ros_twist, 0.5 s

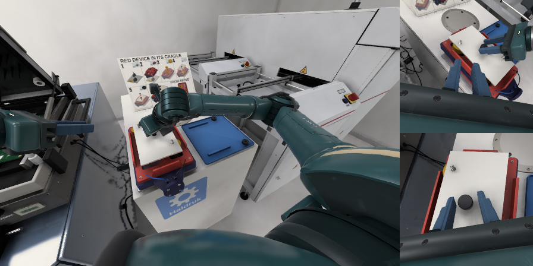R 511 -57 132, 64 25 -72, 35 -94 -1, 40. L 468 102 227, 53 -65 -55, -77 -64 1, 20. Base. Head -27 40. Camera 105 -38 429, 68 -34 -65, -45 -89 0

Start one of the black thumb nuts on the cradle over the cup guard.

right_twist: {linear: {x: 0.039, y: -0.152, z: 0.037}, angular: {x: -0.26, y: 0.26, z: 0.83}}
right_gripper: {position: 0.040}
left_twist: {linear: {x: 0.000, y: 0.000, z: 0.000}, angular: {x: 0.00, y: 0.00, z: 0.00}}
left_gripper: {position: 0.020}
cmd_vel: {linear: {x: 0.000, y: 0.000}, angular: {z: 0.000}}
head: {pan: 0.00, tilt: 0.00}
